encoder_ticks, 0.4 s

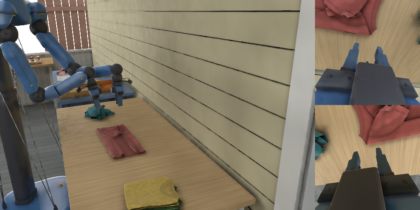R joints -25 10 104 0 -106 3, 475 -35 171, 12 5 -99, 37 -93 -1, 40. L joints -21 36 64 0 -100 -138, 607 18 171, 0 0 -100, -37 93 0, 40. Torso joints 786. Base. Camera 858 -1725 753, 0 95 -33, 100 -1 -3
1769,2160,3230,2048,841,2081,40,1814,2458,2771,2048,915,482,40,786,0,0,2048

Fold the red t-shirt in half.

1769,2161,3234,2048,836,2081,40,1815,2458,2776,2049,911,481,40,756,0,0,2048
